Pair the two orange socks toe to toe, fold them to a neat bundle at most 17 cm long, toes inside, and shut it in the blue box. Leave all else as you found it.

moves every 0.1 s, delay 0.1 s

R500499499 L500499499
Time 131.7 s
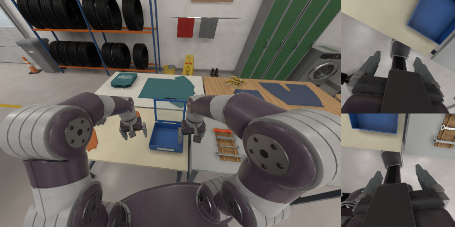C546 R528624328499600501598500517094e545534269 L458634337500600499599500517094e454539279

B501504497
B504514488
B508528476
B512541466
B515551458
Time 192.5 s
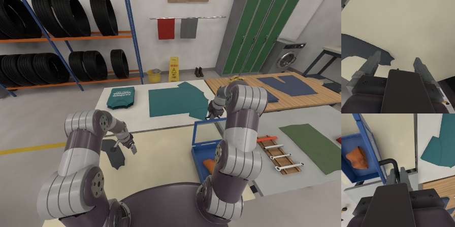C546 R573642381497599515484485598012e558552314 L436680344500600500581500442094e442566303

R499499499500500500497
hold
R500498496
R502495486499500499500
R504492474497500499497
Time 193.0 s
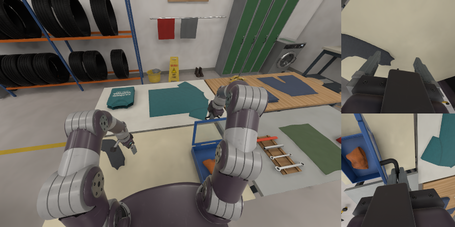C546 R573642380497599515485485598010e558552313 L436680344500600500581500442094e442566303

R506492460495499499507
R508494450494499498500
R509498446493499498500
R509503446493499499500
R508508447493499499500
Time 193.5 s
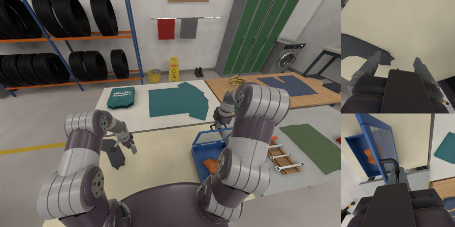C546 R576639361499600508485492599010e558544302 L436680344500600500581500442094e443566304

R508512448494499499500
R508517451496499499500
R508521452
R507526455
R506530458
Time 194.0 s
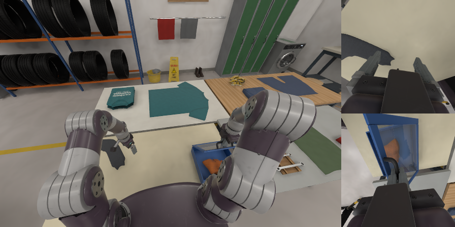C546 R581648332500600501485499599010e557541290 L436680344500600500581500442094e442566304

R506534461
R505537465 L500500500
R504539470499499500500
R503539475
R502535482
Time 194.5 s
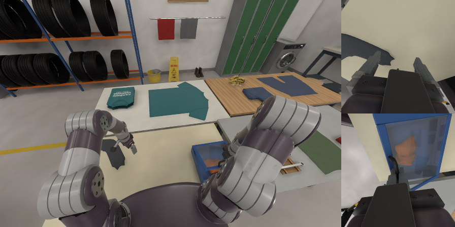C545 R584667314499600500484499599010e564545291 L436680344500600500581500442094e442566304

R501528488
R501525491
R500523493
R500521495
R500516497
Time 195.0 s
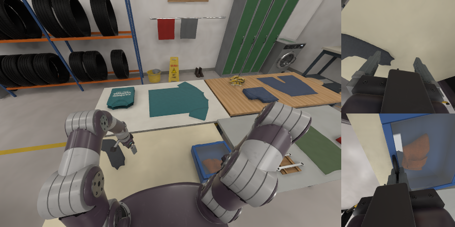C546 R584682307500600500484500599010e574555297 L436680344500600500581500442094e442566304

R500508499
hold
hold
R500499501500500500510
R500498501500500500520
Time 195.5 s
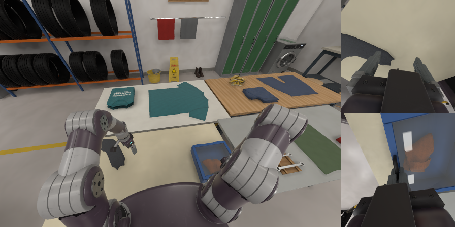C546 R584685306500600500484500599010e577559299 L436680344500600500581500442094e442566304

hold
R500496500
R500489499
R500480499501500500506
R499468499
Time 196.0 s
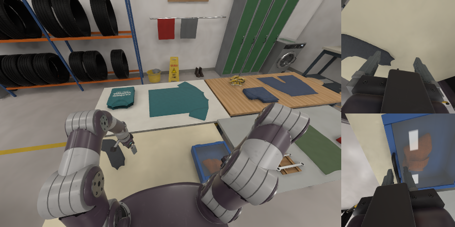C546 R584682307500600500484500599036e576557298 L436680344500600500581500442094e442566304

R499460501500500500524
R499458504
R499463506499500500523
R498470507
R499477507499500501510
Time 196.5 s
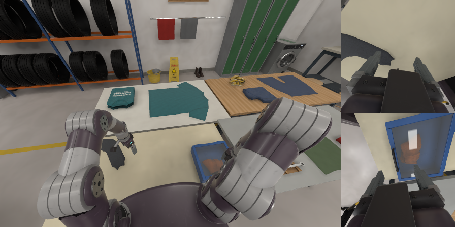C546 R584662309501600500484500599083e564544287 L436680344500600500581500442094e442566304

R499484506
R499489504
hold
R500498500
R500499499
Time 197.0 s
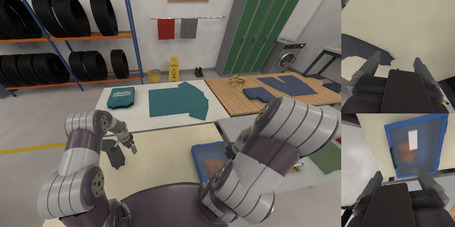C546 R584656312500600499484500599094e559541283 L436680344500600500581500442094e442566304

hold
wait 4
R499500498
hold
hold
R500499499
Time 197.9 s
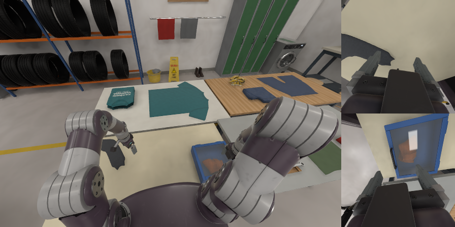C546 R584656311500600499484501599094e559541283 L436680344500600500581500442094e442566304

hold
hold
hold
hold
hold
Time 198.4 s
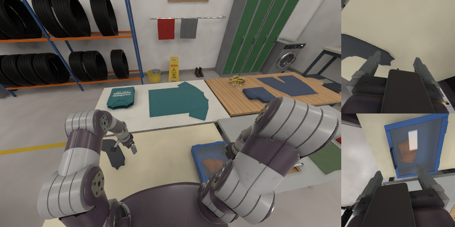C546 R584656311500600499484501599094e559541283 L436680344500600500581500442094e442566304

hold
hold
hold
hold
hold
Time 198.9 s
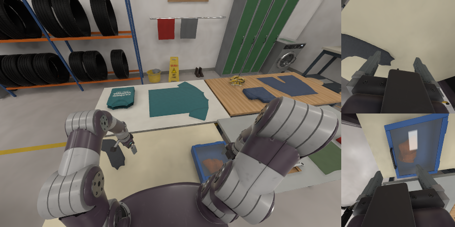C546 R584656311500600499484501599094e559541283 L436680344500600500581500442094e442566304

done
